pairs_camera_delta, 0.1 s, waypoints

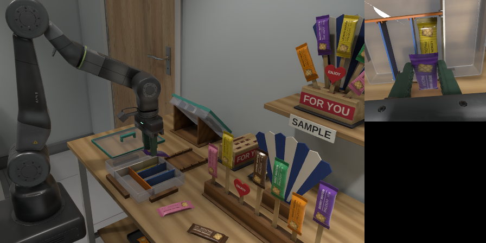R -108 94 1088, 1 90 43, -59 -34 73, 35. Base. Camera 628, 1 -91 -41

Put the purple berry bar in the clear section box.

position x=+4 y=+21 z=-47 rotation rx=-0.6 ry=+0.1 rz=-0.1 grip=-2 | base forward=+0 left=+0 turn_left=+0.0
